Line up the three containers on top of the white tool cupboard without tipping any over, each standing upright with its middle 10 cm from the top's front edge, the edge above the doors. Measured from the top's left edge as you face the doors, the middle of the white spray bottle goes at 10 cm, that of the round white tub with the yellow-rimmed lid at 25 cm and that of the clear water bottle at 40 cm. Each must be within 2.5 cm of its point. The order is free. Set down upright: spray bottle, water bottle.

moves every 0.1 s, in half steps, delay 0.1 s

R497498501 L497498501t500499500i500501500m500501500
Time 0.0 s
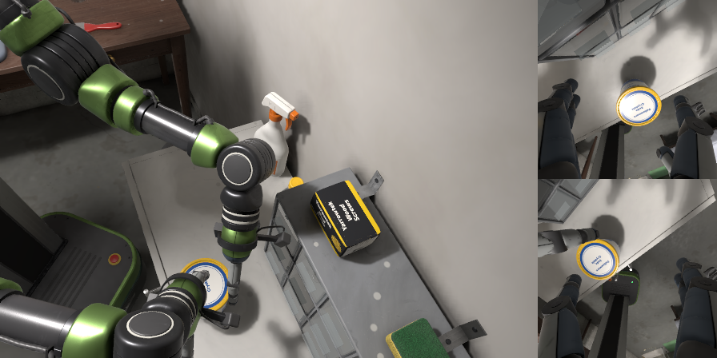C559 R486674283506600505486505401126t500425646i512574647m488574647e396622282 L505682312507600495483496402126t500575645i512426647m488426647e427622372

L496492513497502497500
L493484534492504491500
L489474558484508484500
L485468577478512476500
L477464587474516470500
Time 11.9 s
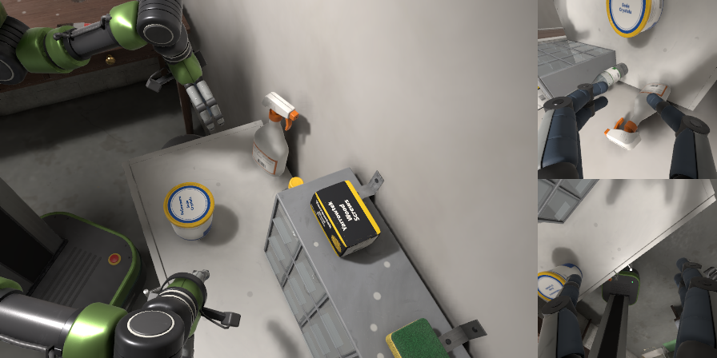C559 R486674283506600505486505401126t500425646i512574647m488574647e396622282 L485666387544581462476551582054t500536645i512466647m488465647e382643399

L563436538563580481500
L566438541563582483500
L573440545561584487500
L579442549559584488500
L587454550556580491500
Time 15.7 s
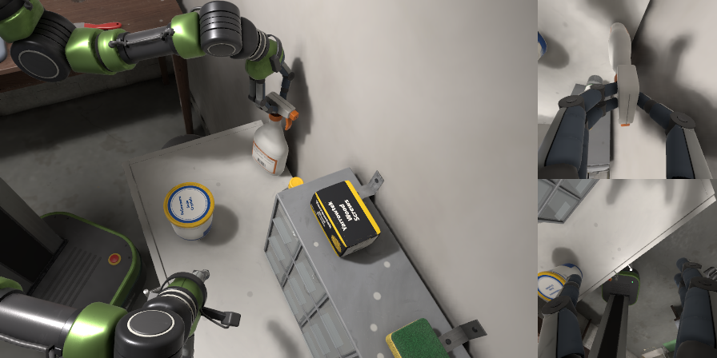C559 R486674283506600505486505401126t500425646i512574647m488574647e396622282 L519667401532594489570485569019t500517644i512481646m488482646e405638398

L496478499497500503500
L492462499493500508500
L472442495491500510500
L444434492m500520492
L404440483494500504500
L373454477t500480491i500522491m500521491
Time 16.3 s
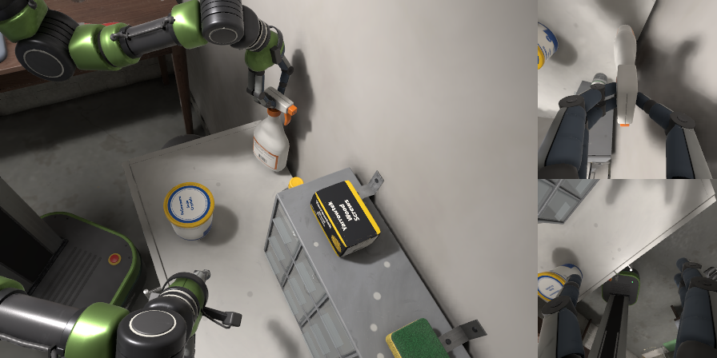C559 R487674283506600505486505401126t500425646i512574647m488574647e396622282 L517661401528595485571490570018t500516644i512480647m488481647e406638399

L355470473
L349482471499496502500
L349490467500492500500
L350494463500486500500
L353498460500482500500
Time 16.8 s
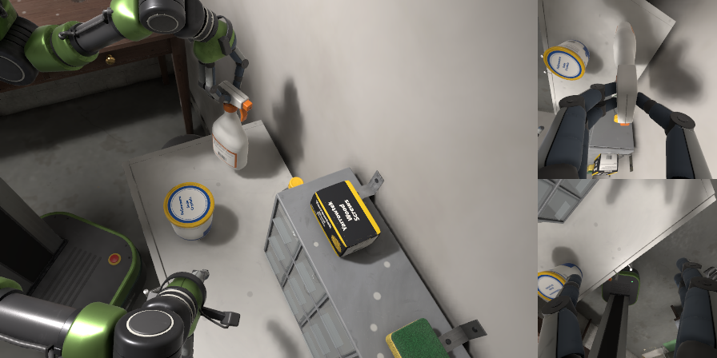C559 R486674283506600505486505401126t500425646i512574647m488574647e396622282 L490656396527595484570492571018t500516644i512480647m488482647e385643398

L357502461499482502500
L369510463499482502500
L386520469500484500500
L413534476500488500500
L438544484
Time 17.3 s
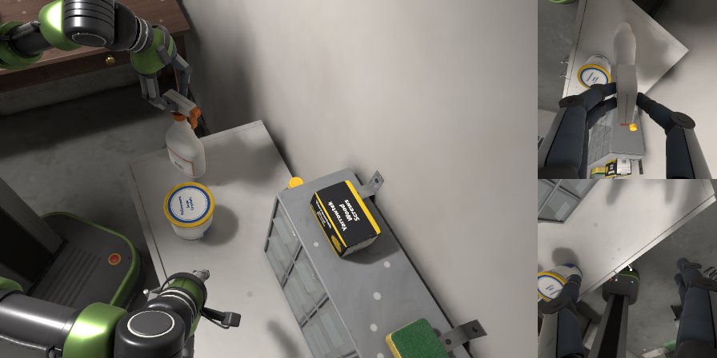C559 R486674283506600505486505401126t500425646i512574647m488574647e396622282 L464658388529595487561492579018t500516644i512480647m488482647e362643403

L465544491500496500500
L480538496
L491522497
hold
hold
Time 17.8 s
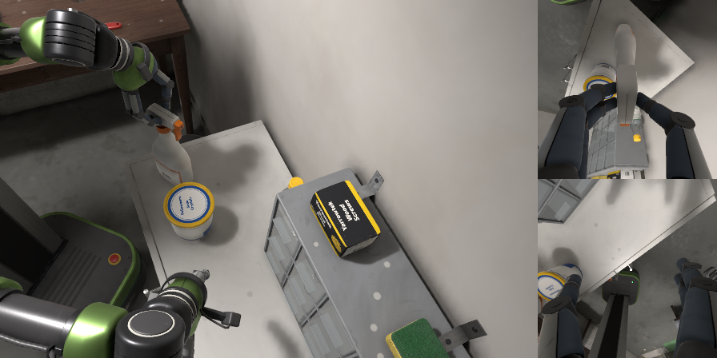C559 R486674283506600505486505401126t500425646i512574647m488574647e396622282 L456667386529595489558492581018t500516644i512480647m488482647e353641407

L496496501
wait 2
L498500499t500485494i500517493m500516493
L498498499t500495498i500506498m500506498
Lt500501500i500499500m500499500
L496496499t500502500i500498500m500498500
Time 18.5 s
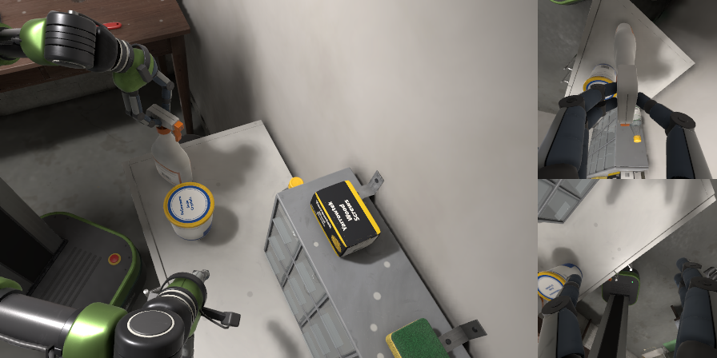C559 R486674283506600505486505401126t500425646i512574647m488574647e396622282 L456667386529595489558492581020t500517644i512480647m488481647e352641408

Lt500503500i500496500m500496500
Lt500504500i500496500m500496500
Lt500514501i500489500m500488500
Lt500517501i500490500m500489500
L497498501t500517501
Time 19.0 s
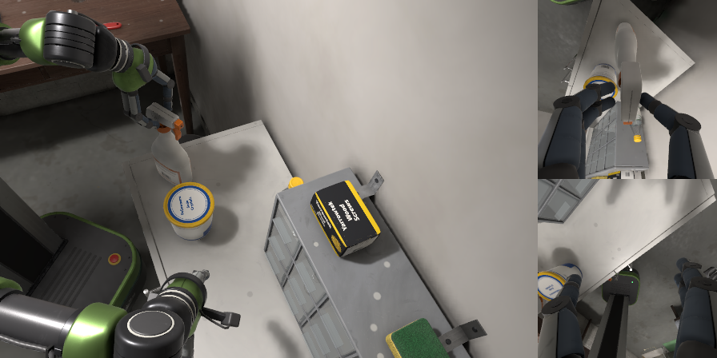C559 R486674283506600505486505401126t500425646i512574647m488574647e396622282 L456667386529595488558492581037t500527645i512473647m488473647e353641408

Lt500506500
Lt500499500
L497496501t500501500i500494500m500494500
L493476502t500511500i500486499m500486499
L491450503t500519500i500480499m500479499
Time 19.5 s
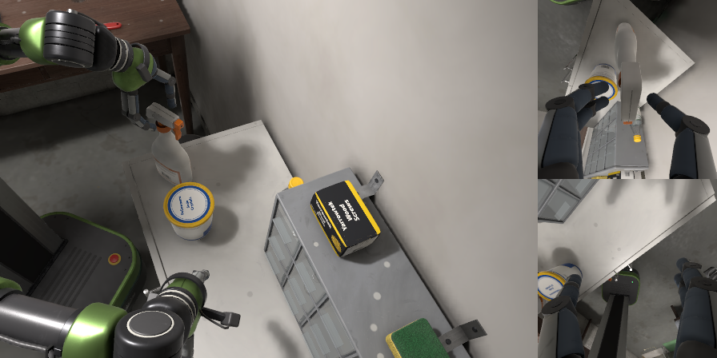C559 R486674283506600505486505401126t500425646i512574647m488574647e396622282 L456667386529595489558492581055t500537645i512465647m488465647e353641408

L504426501498502499500m500483500
L525416496496504499500
L564426485492508497500
L596444477491510497500i500498500
L621464471491512497500
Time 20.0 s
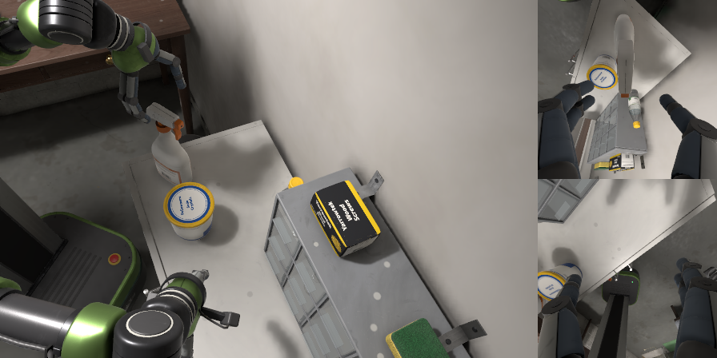C559 R486674283506600505486505401126t500425646i512574647m488574647e396622282 L461653385530594485560493580091t500555645i512447646m488447647e360643404

L633482468489514496500
L636498465489514494500
L635512467488514492500
L633524466488516492500
L631538467488514492500
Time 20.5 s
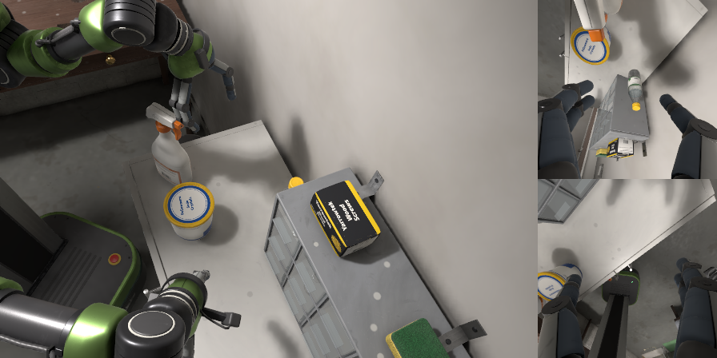C559 R486674283506600505486505401126t500425646i512574647m488574647e396622282 L488652378530592476567497574091t500555645i512446646m488446647e384643397

L627550466488514492500
L623562467488512492500
L613570466488512492500
L595574466490510492500
L571572469
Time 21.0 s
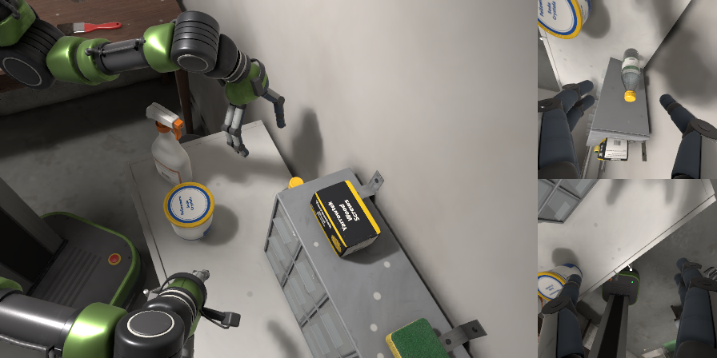C559 R486674283506600505486505401126t500425646i512574647m488574647e396622282 L513662371531589466574500567091t500555645i512446646m488446647e400640394

L547564471496504494500
L523544480
L508524488
hold
hold
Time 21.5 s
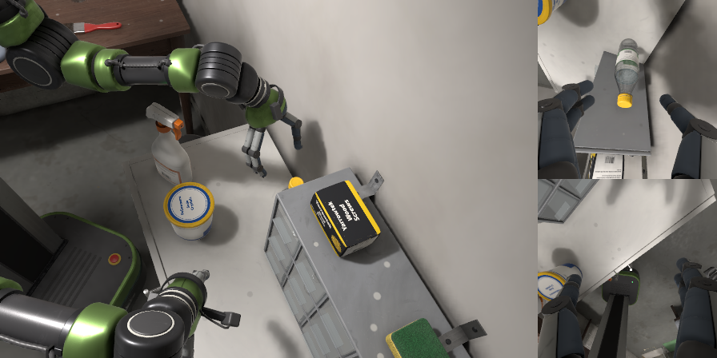C559 R486674283506600505486505401126t500425646i512574647m488574647e396622282 L521672367532587463576500565091t500555645i512446646m488446647e406638393

hold
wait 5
L497500501
hold
hold
hold
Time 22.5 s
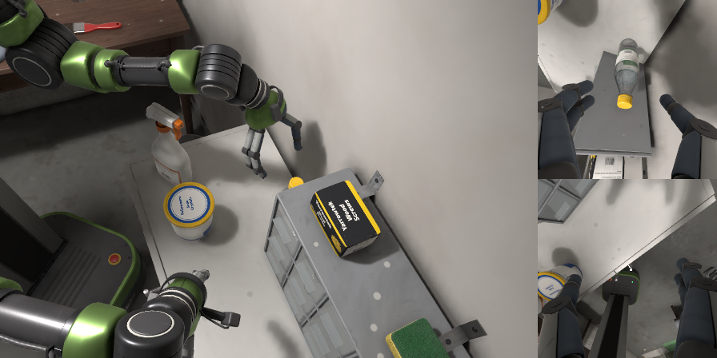C559 R486674283506600505486505401126t500425646i512574647m488574647e396622282 L521673367533587463576500565091t500555645i512446646m488446647e406638393

hold
L506524487t500495500i500506500m500504500
L519554475
L530584461t500495500m500504500
L536598455t500495500i500506500m500504500
L533598456500500500500t500495500i500506500m500504500
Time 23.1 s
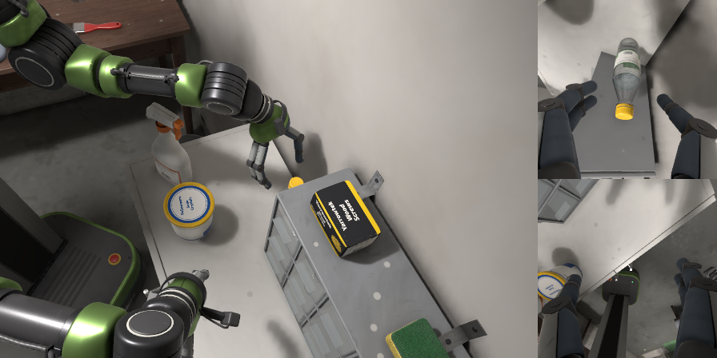C559 R486674283506600505486505401126t500425646i512574647m488574647e396622282 L525682363532587463576500565082t500550645i512452646m488450647e408637392

L530588459t500495500m500504500
L521570467t500495500i500505500m500504500
L516552476t500495500i500505500m500505500
L509530486t500495500i500505500
L503514492t500495500i500505500m500505500
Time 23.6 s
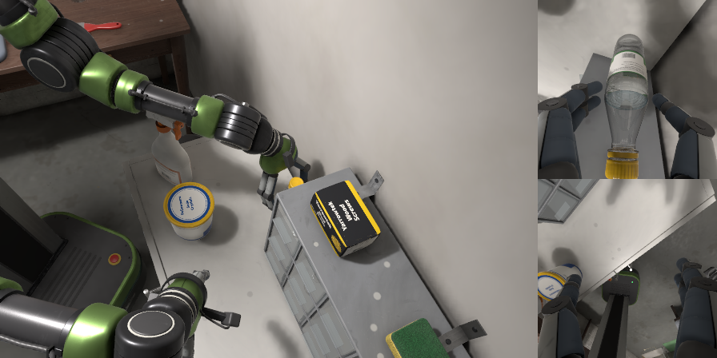C559 R486674283506600505486505401126t500425646i512574647m488574647e396622282 L531697356532587463576500565068t500543645i512459646m488456647e416633388

Lt500495500i500505500m500505500
L498500499t500495500i500505500m500505500
Lt500499500i500505500m500505500
Lt500501500i500500501m500505500
Lt500501500m500505500
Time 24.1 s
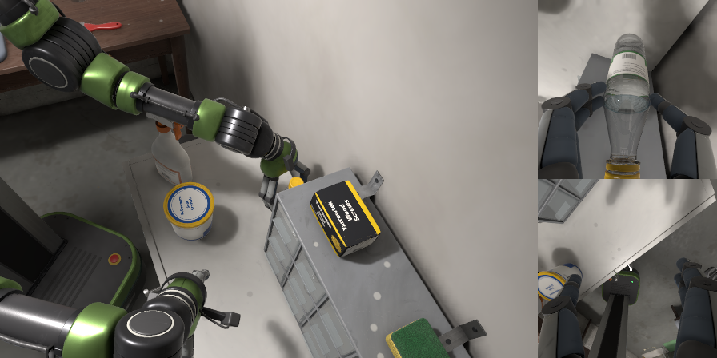C559 R486674283506600505486505401126t500425646i512574647m488574647e396622282 L531699356532587463576500565059t500539645i512464646m488462647e417632387

Lt500497500i500502500m500502500
Lt500489499i500508499m500506499
Lt500483497i500513498m500510498
Lt500482496i500513497m500513497
Lt500482496i500515497m500514497
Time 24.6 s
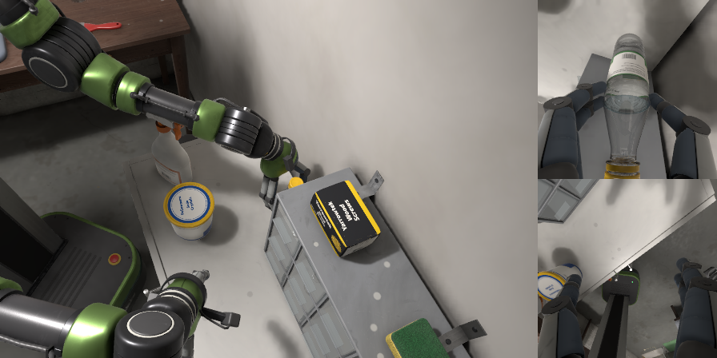C559 R486674283506600505486505401126t500425646i512574647m488574647e396622282 L531699356532587463576500565056t500537645i512465647m488464647e417632387

hold
Lm500513498
hold
hold
hold
